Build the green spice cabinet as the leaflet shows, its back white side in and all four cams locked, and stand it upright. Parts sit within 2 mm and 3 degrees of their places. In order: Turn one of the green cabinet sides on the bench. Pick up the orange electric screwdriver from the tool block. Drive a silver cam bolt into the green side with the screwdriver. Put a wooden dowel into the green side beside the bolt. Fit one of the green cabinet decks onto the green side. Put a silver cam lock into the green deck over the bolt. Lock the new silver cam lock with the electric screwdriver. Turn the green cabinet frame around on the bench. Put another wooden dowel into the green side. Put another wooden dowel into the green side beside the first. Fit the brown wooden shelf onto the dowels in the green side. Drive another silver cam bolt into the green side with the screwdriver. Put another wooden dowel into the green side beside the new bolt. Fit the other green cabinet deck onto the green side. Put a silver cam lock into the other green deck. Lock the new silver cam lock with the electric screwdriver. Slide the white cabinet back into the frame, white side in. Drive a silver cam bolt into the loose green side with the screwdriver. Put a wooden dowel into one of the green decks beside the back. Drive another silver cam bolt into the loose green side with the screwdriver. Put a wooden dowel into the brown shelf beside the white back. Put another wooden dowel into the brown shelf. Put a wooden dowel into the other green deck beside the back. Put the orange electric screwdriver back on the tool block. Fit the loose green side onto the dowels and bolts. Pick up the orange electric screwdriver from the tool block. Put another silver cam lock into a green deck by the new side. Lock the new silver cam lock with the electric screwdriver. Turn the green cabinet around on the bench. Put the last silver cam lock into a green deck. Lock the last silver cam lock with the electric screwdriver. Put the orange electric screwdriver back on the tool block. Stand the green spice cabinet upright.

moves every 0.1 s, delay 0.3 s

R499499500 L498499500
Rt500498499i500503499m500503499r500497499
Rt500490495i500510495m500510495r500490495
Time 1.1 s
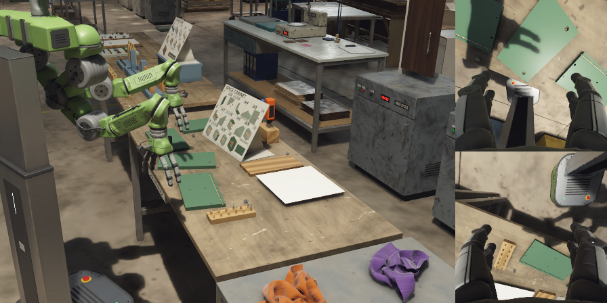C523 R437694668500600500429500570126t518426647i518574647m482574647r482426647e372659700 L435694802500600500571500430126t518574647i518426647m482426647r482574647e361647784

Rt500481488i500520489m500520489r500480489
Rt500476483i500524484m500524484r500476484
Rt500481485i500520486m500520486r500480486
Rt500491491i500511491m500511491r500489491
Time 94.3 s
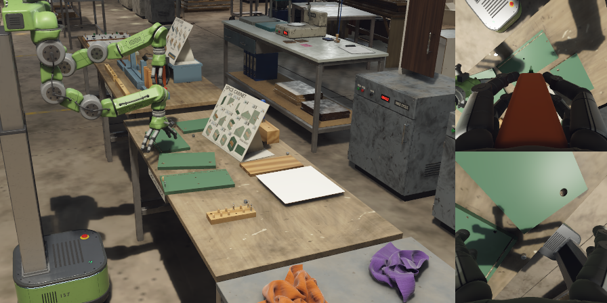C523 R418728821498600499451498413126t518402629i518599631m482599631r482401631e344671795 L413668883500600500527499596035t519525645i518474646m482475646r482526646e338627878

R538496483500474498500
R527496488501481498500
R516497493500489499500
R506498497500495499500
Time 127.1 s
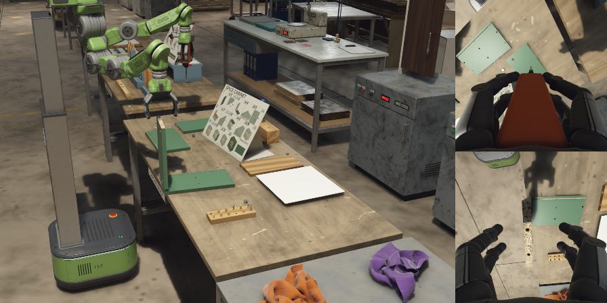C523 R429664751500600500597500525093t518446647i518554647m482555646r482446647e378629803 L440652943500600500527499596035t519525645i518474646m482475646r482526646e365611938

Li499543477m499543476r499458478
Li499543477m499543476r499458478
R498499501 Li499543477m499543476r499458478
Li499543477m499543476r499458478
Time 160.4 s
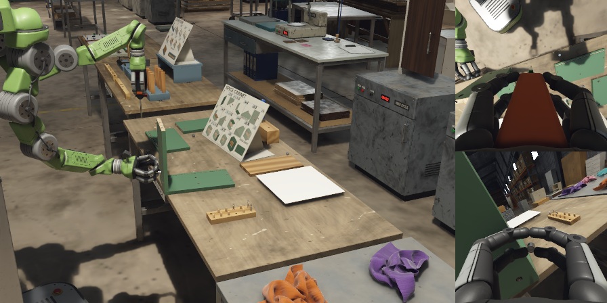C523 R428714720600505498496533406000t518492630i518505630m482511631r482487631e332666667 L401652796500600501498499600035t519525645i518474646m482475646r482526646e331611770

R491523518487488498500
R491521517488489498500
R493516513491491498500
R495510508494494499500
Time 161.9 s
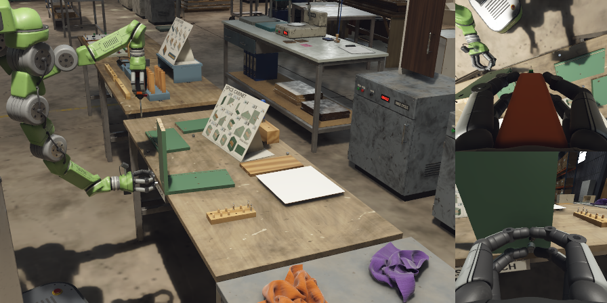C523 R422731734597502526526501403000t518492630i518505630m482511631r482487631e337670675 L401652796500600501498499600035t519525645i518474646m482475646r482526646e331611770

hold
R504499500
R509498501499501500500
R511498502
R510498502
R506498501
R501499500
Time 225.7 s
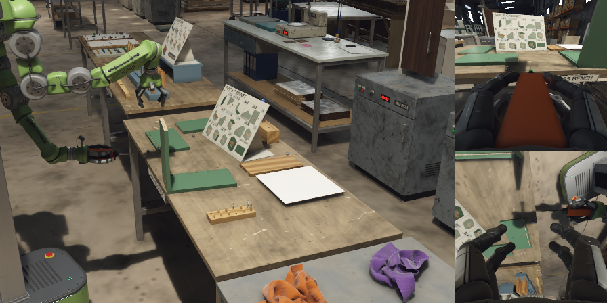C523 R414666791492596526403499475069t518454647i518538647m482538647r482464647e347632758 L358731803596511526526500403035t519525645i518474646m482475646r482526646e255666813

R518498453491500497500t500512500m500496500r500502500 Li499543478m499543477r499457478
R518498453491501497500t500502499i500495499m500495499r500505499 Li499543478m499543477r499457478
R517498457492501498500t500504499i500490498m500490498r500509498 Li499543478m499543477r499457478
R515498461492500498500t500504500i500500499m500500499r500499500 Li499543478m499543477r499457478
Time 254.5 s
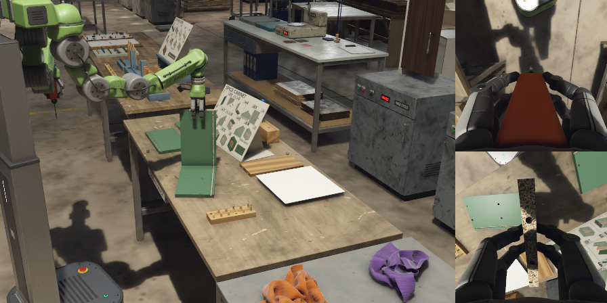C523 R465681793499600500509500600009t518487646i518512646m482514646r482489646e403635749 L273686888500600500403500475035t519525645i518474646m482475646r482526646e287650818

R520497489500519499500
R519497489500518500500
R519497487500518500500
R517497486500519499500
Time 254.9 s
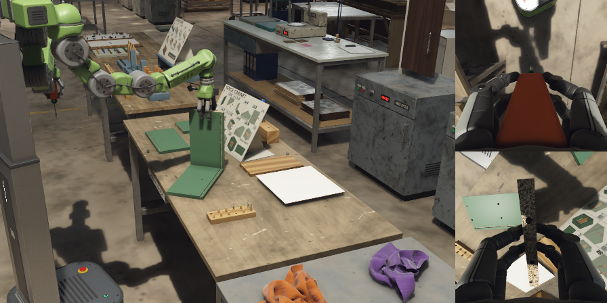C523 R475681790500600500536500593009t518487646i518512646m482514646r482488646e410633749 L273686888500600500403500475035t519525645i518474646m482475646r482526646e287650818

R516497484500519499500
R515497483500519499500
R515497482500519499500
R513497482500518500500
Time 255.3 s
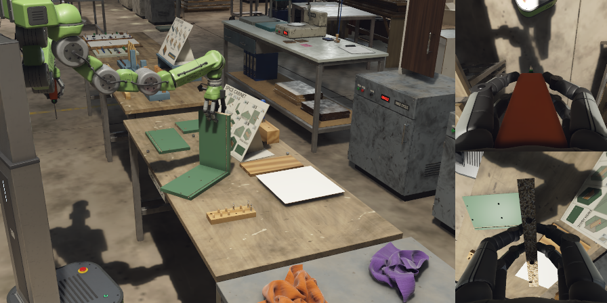C523 R483681785500600500560501580009t519487646i518512646m482514646r482488646e416630748 L273685888500600500403500475035t519525645i518474646m482475646r482526646e287650818

R512497481500518500500
R511497479500519499500
R509497479500518499500
R507497482500515500500
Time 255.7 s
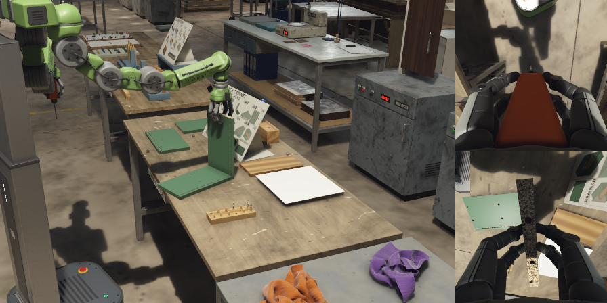C523 R490681778499600500579501561009t519487646i518512646m482514646r482489646e420628745 L273685888500600500403500475035t519525645i518474646m482475646r482526646e287650818

R504497487500511500500
R501497493500507500500
hold
hold
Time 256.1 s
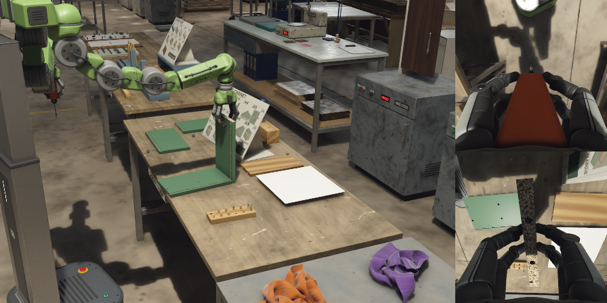C523 R494681770499600500592500540009t519487646i518512646m482514646r482489646e423627741 L273685888500600500403500475035t519525645i518474646m482475646r482526646e287650818

hold
Rt500525486i499466480m499465479r499534480
Rt500510496i500486494m500485494r500514494
Rt500499500i500500501m500500501r500500501
Rt500499500i500501500m500501500r500499500
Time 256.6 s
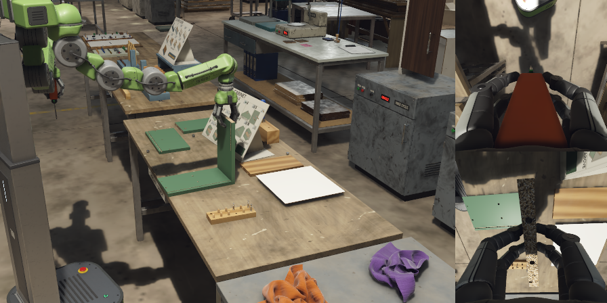C523 R495681769499600500593500536009t519487646i518512646m482514646r482488646e423627740 L273685888500600500403500475035t519525645i518474646m482475646r482526646e287650818

Rt500499499i500501499m500501499r500499499
Rt500499499i500501499m500501499r500499499
Rt500496499i500505499m500504499r500495499
Rt500489501i500513500m500511500r500488500
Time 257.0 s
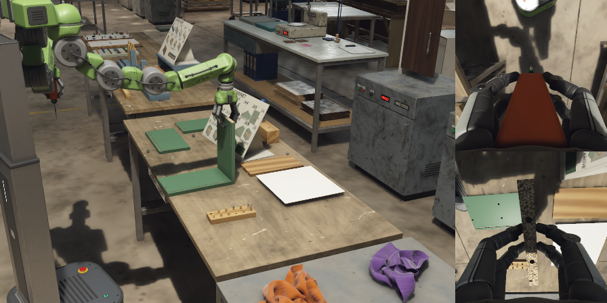C523 R495681769500600500593500536014t518484646i518514647m482516647r482486647e423627741 L273685888500600500403500475035t519525645i518474646m482475646r482526646e287650818

Rt500491501i500511500m500510500
Rm500506501
Ri500502500r500497500
hold
R499499498
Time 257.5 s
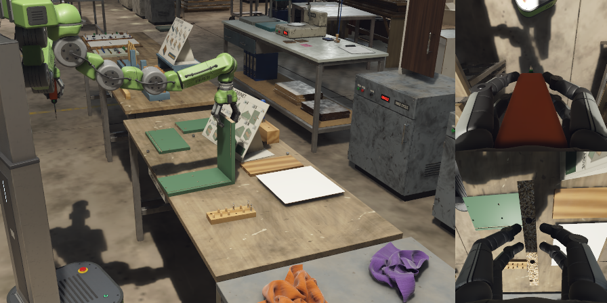C523 R494681769500600500593500536033t518475646i518524646m482524646r482477647e423627741 L273685888500600500403500475035t519525645i518474646m482475646r482526646e287650818

R499495498
R499490498
R499482498
R499474499
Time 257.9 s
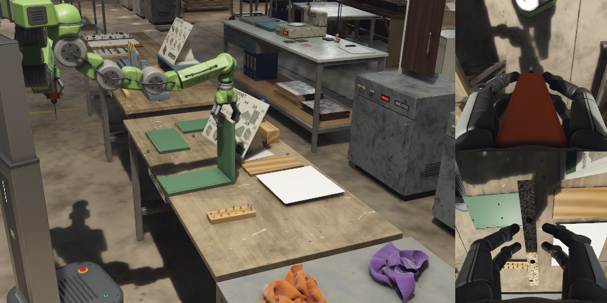C523 R494681769499600500593501536036t518474647i518526646m482526647r482474647e423627741 L273685888500600500403500475035t519525645i518474646m482475646r482526646e287650818

R499470499
R499471499
R499477498
R499485498
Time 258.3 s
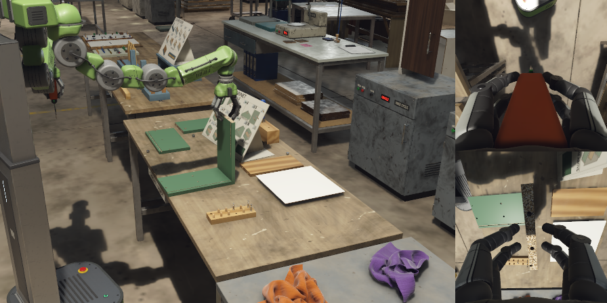C523 R495672769500600500593500536036t518474647i518526646m482526647r482474647e424624741 L273685888500600500403500475035t519525645i518474646m482475646r482526646e287650818

R499493498
hold
hold
hold
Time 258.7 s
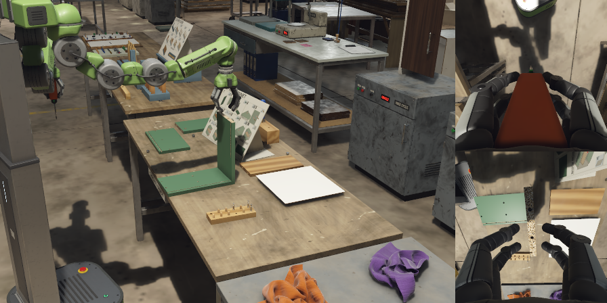C523 R494663769500600500593500536036t518474647i518526646m482526647r482474647e425619741 L273685888500600500403500475035t519525645i518474646m482475646r482526646e287650818

hold
hold
R498500499
hold
R498500498
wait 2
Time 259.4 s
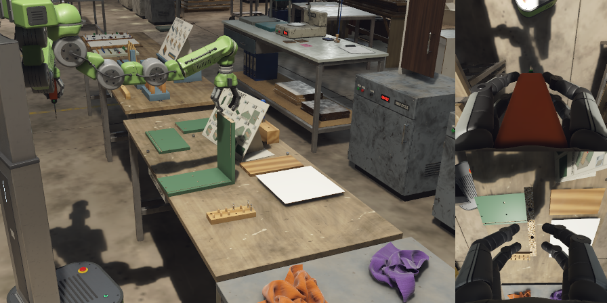C523 R494664769500600500593500536036t518474647i518526646m482526647r482474647e425619741 L273685888500600500403500475035t519525645i518474646m482475646r482526646e287650818

hold
hold
R499499499
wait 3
Rt500498501i500502501m500502501r500498501
Rt500486503i500514503m500514503r500486503
Rt500469504i500531504m500531503r500469504
Rt500461500i500541500m500541499r500460500
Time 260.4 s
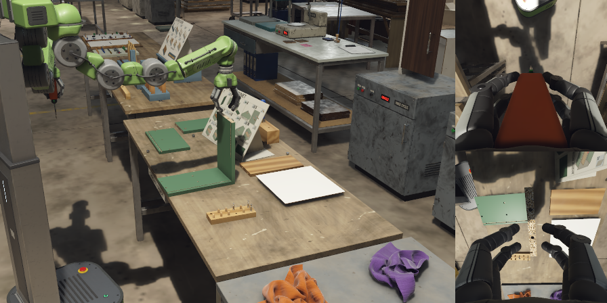C523 R494664769500600500593500536036t518474647i518526646m482526647r482474647e425619741 L273685888500600500403500475035t519525645i518474646m482475646r482526646e287650818

Rt500469497i500534496m500535496r500466496
Rt500481496i500520496
Rt500490498
hold
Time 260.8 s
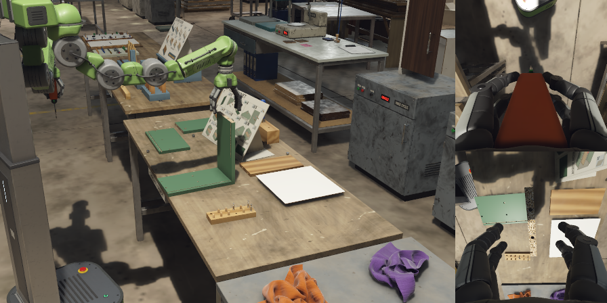C523 R494664769500600500593500536106t519439650i518561650m482560650r482440650e425619741 L273685888500600500403500475035t519525645i518474646m482475646r482526646e287650818

Rt500499499
Rt500501500r500499500
R499500495t500507500i500494500m500494500r500506500 Lt499469485i501543478m501543476r501457477
R499503489500502499500t500512500i500489500m500488500r500512500
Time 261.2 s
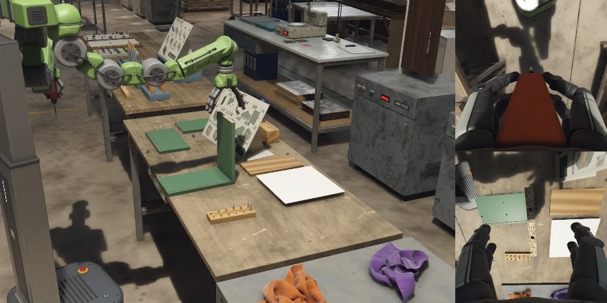C523 R494664769500600500593500536126t519425647i518574647m482574646r482427646e425619741 L273685888500600500403500475035t519525645i518474646m482475646r482526646e287650818

R500508477500505500500t500512500i500489500m500488500r500512500
R501514464500507500500t500509500i500489500m500488500r500512500
R502517456500509500500t500506500i500489500m500488500r500512500
R501520451500510500500t500505500i500489500m500488500r500512500e497516476
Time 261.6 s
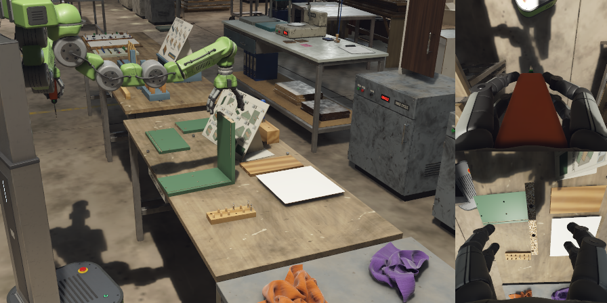C523 R494665766500600500594500534115t519435647i518566647m482565647r482436647e424620740 L273686888500600500403500475035t519525645i518474646m482475646r482526646e287650818

R500519449500511500500t500505500i500489500m500488500r500512500e496516476
R498520449499511500500t500507500i500489499m500488496r500512495e495517476
R497520450499511500500t500508499i500489494m500488491r500512490e494516477
R496519451500511500500t500509499i500489489m500487485r500513485
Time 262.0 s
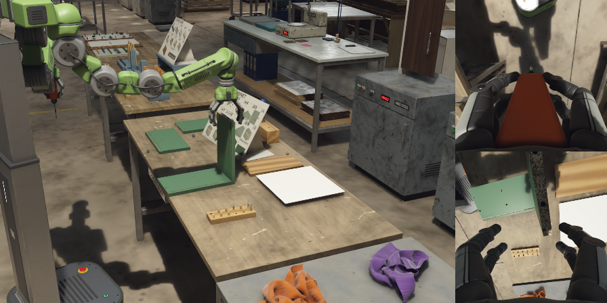C523 R495673747500600500598500520094t518443647i518553647m482551647r482450647e422628731 L273685888500600500403500475035t519525645i518474646m482475646r482526646e287650818

R495519450500511500500t500509497i500488485m500489488r500511489
R494520450499511500500t500509493i500489489m500489492r500511493
R493520450499511500500t500509490i500489494m500490498r500510498
R492519450500511500500t500512487i500490498m500490499r500510499
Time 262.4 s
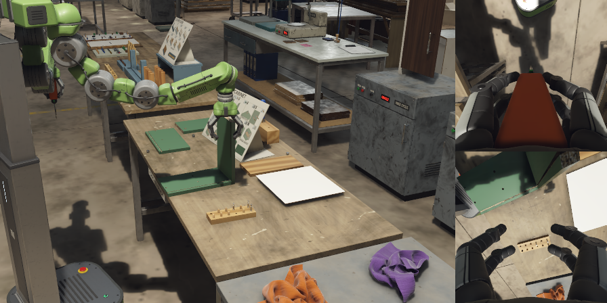C523 R494682725500600500600500503068t518453646i518537639m482534635r482467635e419635720 L273685888500600500403500475035t519525645i518474646m482475646r482526646e287650818

R490520451500511500500t500511491i500489500m500495500r500505500
R490519452500511499500t500509495i500495500m500495500r500505500
R488519452500511500500t500506498i500495500m500495500r500504500
R487519451499512500500t500505500i500497500m500496500
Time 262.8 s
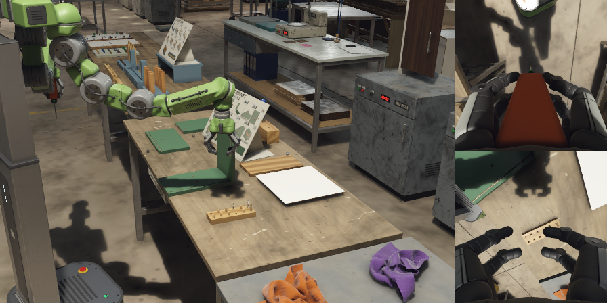C523 R491691703500600500599500486041t518467634i518524631m482522631r482478631e416641710 L273685888500600500403500475035t519525645i518474646m482475646r482526646e287650818

R487519452499512500500t500507500i500497500
R486518455500511499500t500506500
R488514463500509499500t500506500
R491510475500506500500t500501499i500497499m500498499r500503499
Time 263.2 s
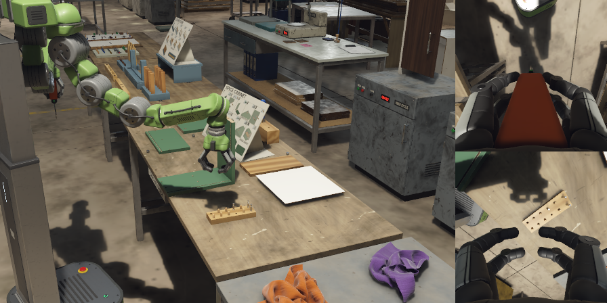C523 R486700682499600500595500469027t518476631i518518631m482517631r482482630e412646701 L273685888500600500403500475035t519525645i518474646m482475646r482526646e287650818

R495505486499503500500t500503498i500493497m500493497r500507497
Rt500501500i500501500m500501500r500500501
Ri500502501m500502501r500498501
R499499500
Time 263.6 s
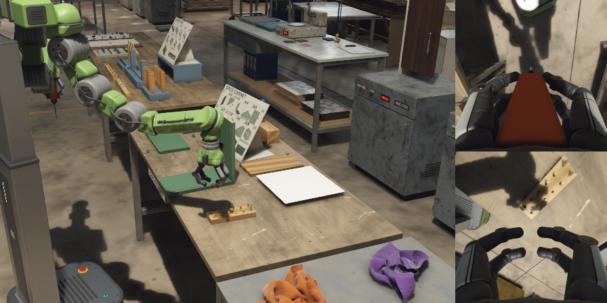C523 R481705668500600500591500458019t518481630i518516630m482516630r482484630e409648694 L273685888500600500403500475035t519525645i518474646m482475646r482526646e287650818

hold
Rr500499500
hold
R499499500
hold
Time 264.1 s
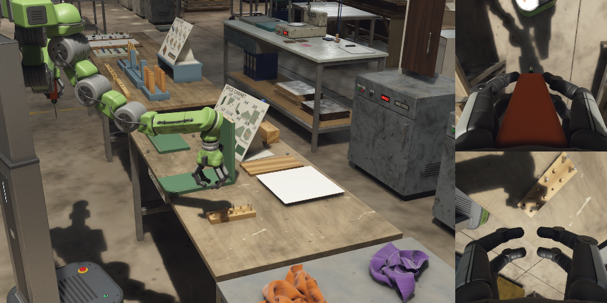C523 R481706667500600499591500458018t518483631i518516631m482517630r482484631e409648694 L273685888500600500403500475035t519525645i518474646m482475646r482526646e287650818

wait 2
R499504500e500503500 L499503500e500504500
R499511500e500510500 L499511499e500511500
R499519500e500516500 L499518499e500518500
R500523499e500519500 L499522500e500522500
R499522499e500521500 L499522500e500522500
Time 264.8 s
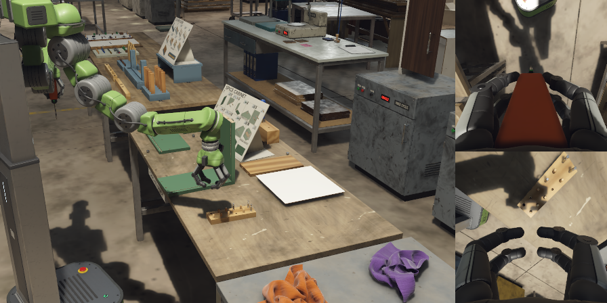C523 R481706668500600499591500458018t518483631i518517631m482517630r482483631e409649694 L273686888500600500403500475035t519525645i518474646m482475646r482526646e287651818

R499520500e500521500 L499520500e500520500
R499518500e500520500 L499517500e500519501
R499519500e500520500 L499518499e500519500
R499519499e500520500 L499518499e500519500
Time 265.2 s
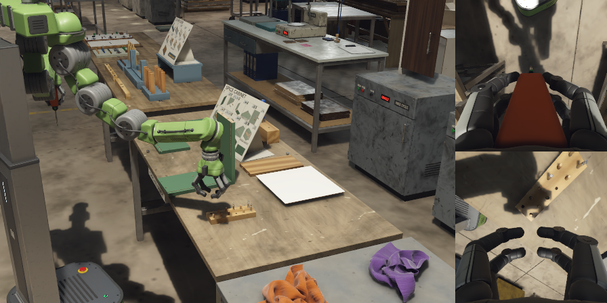C523 R481716668500600499591500458018t518483631i518517631m482517630r482483631e409657694 L273696888500600500403500475035t519525645i518474646m482475646r482526646e287660818

R499518499e500520500 L499517500e500518501
R499513500e500518500 L499513500e500515501
R499506500e500511500 Le500508501
hold
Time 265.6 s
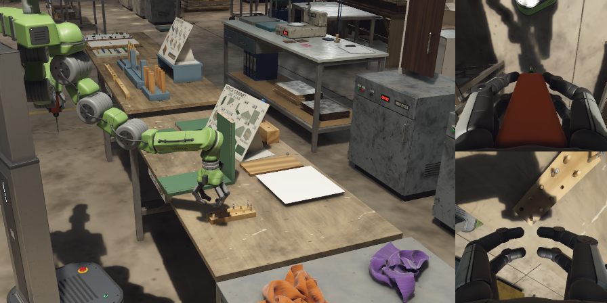C523 R481725668500600499591500458018t518483631i518517631m482517630r482483631e409666694 L273705888500600500403500475035t519525645i518474646m482475646r482526646e287669817

L499499500
hold
hold
hold
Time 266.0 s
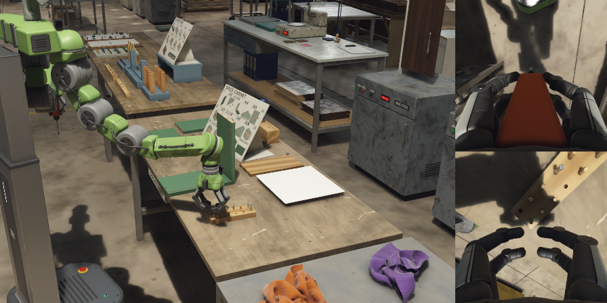C523 R481729668500600499591500458018t518483631i518517631m482517630r482483631e409671694 L273708888500600500403500475035t519525645i518474646m482475646r482526646e287673818

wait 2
R500509500501500500500
R500518500
R500520499
R500518499
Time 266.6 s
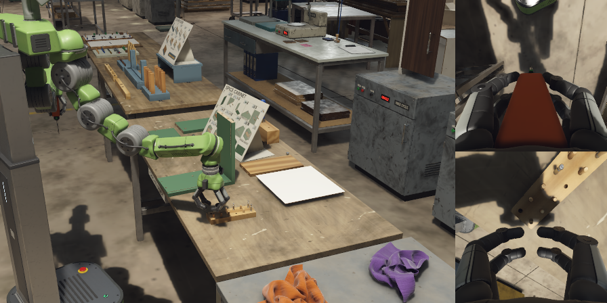C523 R481729668500600499591500458018t518483631i518517631m482517630r482483631e409671694 L273708888500600500403500475035t519525645i518474646m482475646r482526646e287673818

R500515500500500499500
R499512500
R499505500
hold
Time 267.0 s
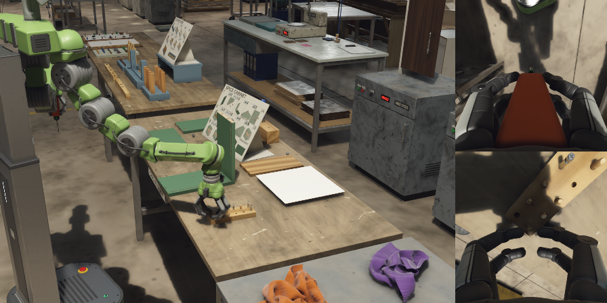C523 R482738668500600500591500458018t518483631i518517631m482517630r482483631e409672693 L273708888500600500403500475035t519525645i518474646m482475646r482526646e287673818

hold
R499499499
hold
hold
hold
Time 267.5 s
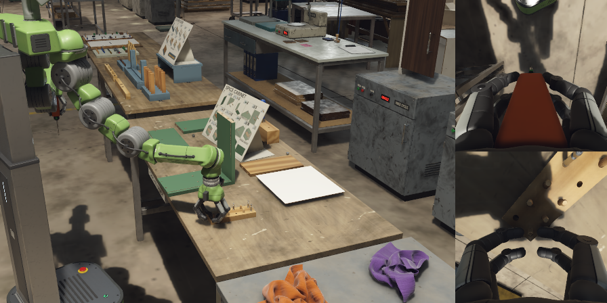C523 R482740668500600500591500458018t518483631i518517631m482517630r482483631e409672693 L273708888500600500403500475035t519525645i518474646m482475646r482526646e287673818

hold
Rt500506500i500495500m500495500r500505500
hold
Ri500495500m500495500r500505500
Rt500503500i500495500m500495500r500505500
Rt500503500i500495500m500495500r500505500
Rt500503500i500495500m500495500r500505500
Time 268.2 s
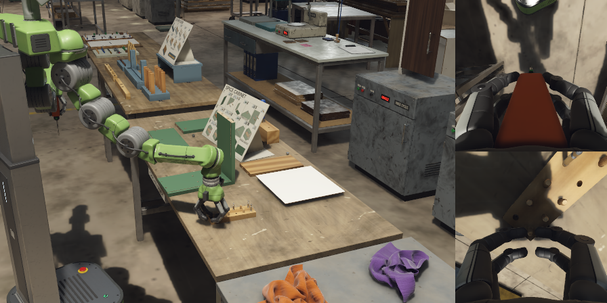C523 R482740668500600500591500458009t518488631i518513631m482513631r482487631e409672693 L273708888500600500403500475035t519525645i518474646m482475646r482526646e287673818

Rt500498500i500500499m500495500r500505500
Rt500501498i500496497m500498498r500502498
Rt500506496i500491494m500494495r500506495
Rt500510494i500486492m500489492r500511492
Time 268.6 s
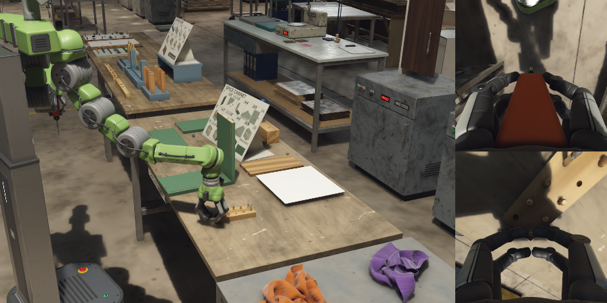C523 R482740668500600500591500458005t518489631i518510632m482508631r482492631e409672693 L273708888500600500403500475035t519525645i518474646m482475646r482526646e287673818

Rt500510494i500486492m500488492r500512492
hold
hold
Ri500486492
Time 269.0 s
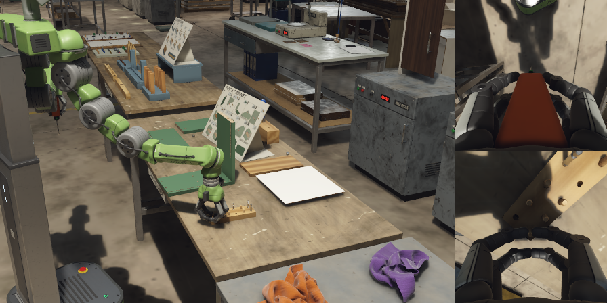C523 R482740668500600500591500458003t518490630i518509630m482506629r482494629e409672693 L273708888500600500403500475035t519525645i518474646m482475646r482526646e287673818

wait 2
R499495500
R499490500
R499483500
R499478499
R499476499
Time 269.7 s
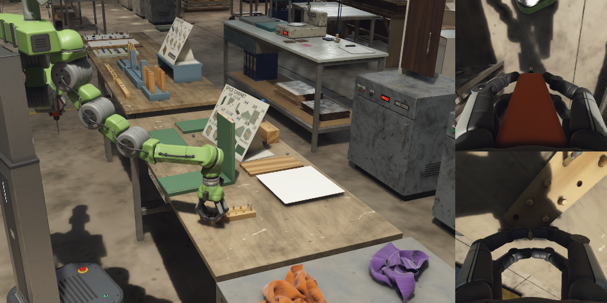C523 R482739668500600500591500458003t518490630i518508630m482506629r482494629e409672693 L273708888500600500403500475035t519525645i518474646m482475646r482526646e287673818

R499478500
R499487500
hold
hold
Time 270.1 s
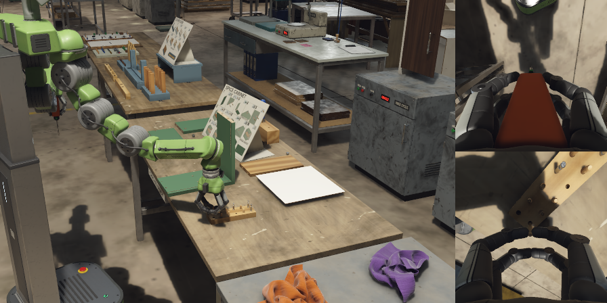C523 R482731668501600500591499458003t518490630i518508630m482506629r482494629e409671693 L273708888500600500403500475035t519525645i518474646m482475646r482526646e287673818

R498500505500499500500
R496500512500496500500
R494500524500492500500
R492501535500489500500
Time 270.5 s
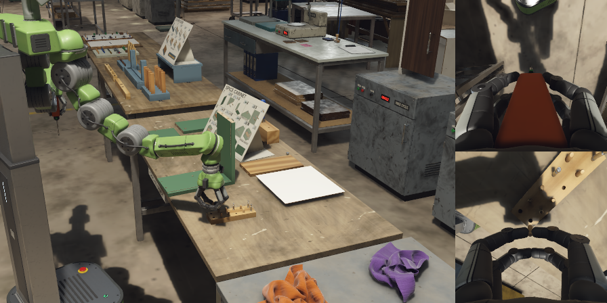C523 R482727668500600500591500458003t518490630i518508630m482506629r482494629e409671693 L273708888500600500403500475035t519525645i518474646m482475646r482526646e287673818

R490501543500487500500
R489501547501485500500
R489501549501484501500
R489502549500485501500
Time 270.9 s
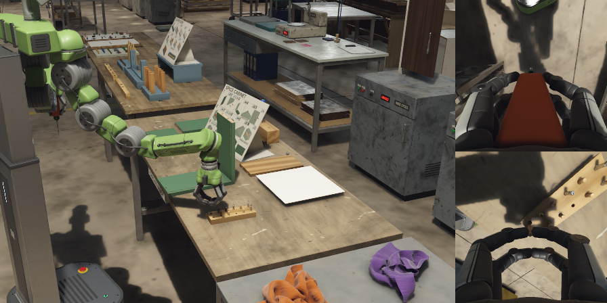C523 R480728678500600500595499468003t518490630i518508630m482506629r482494629e406674699 L273708888500600500403500475035t519525645i518474646m482475646r482526646e287673818

R489502549500485500500
R489502549501484500500
R489502549501484501500
R489501549501484501500
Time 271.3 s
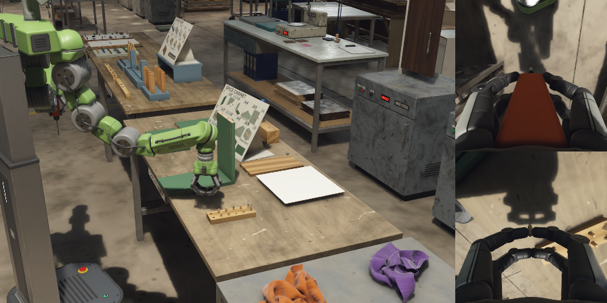C523 R475729699500600500600500491003t518490630i518508630m482506629r482494629e400679708 L273708888500600500403500475035t519525645i518474646m482475646r482526646e287673818

R490501549501485500500
R490502548501485500500
R490501544501486500500
R491501538500488500500
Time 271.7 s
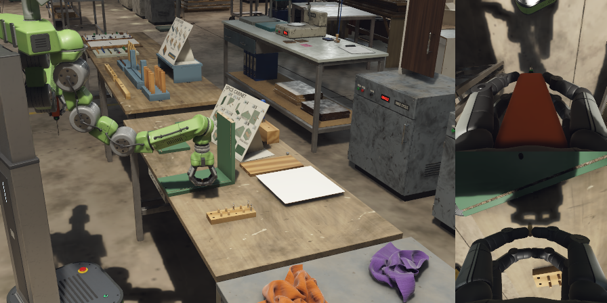C523 R471729722500600500599500515003t518490630i518508630m482506629r482494629e396681716 L273708888500600500403500475035t519525645i518474646m482475646r482526646e287673818

R494501527500491500500
R496500515501495500500
R498500506
R500500500501499500500
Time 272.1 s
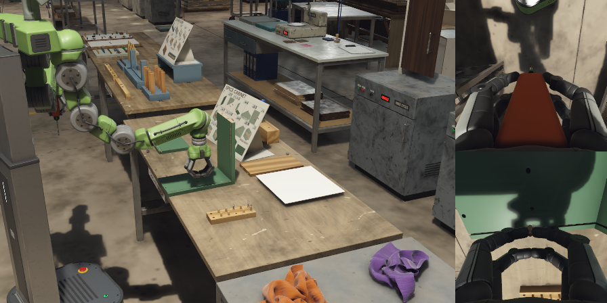C523 R467730741500600499594500535003t518490630i518508630m482506629r482494629e393681723 L273708888500600500403500475035t519525645i518474646m482475646r482526646e287673818

R500499499
hold
hold
hold
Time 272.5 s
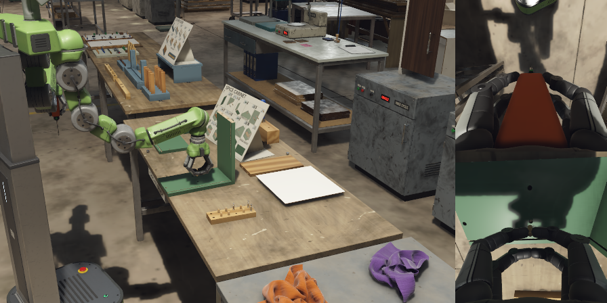C523 R466730746500600500592500540003t518490630i518508630m482506629r482494629e393682725 L273708888500600500403500475035t519525645i518474646m482475646r482526646e287673818

hold
hold
hold
R500500498
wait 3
R500503499
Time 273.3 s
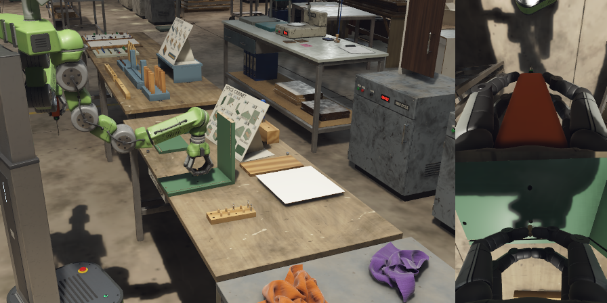C523 R466730746500600500592500540003t518490630i518508630m482506629r482494629e393681725 L273708888500600500403500475035t519525645i518474646m482475646r482526646e287673818

R500506499499500499500
R500510499498500498500
R500512500498500497500
R499511500499500497500
R499508499
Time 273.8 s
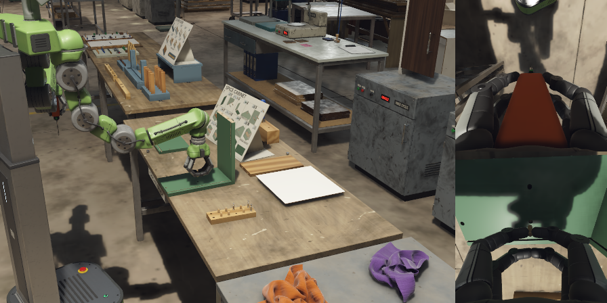C523 R466732746500600500592500540003t518490630i518508630m482506629r482494629e393682725 L273708888500600500403500475035t519525645i518474646m482475646r482526646e287673818

R500504499500500499500
hold
hold
hold
